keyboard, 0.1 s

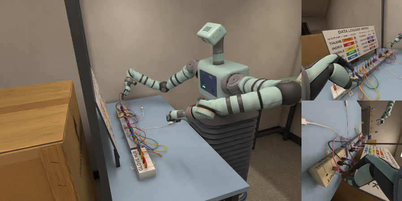R -246 581 1433, -61 77 -19, 29 -1 -96, 3, tips 13 27 104, 13 48 106, 5 38 53. L 83 478 842, -18 77 61, 98 21 4, 16, tips 13 -19 105, 13 -60 105, 5 -36 62. Base. Camera 1535, -2 40 92, 100 5 0

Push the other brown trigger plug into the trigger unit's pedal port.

R> a6 f7 s1 x3
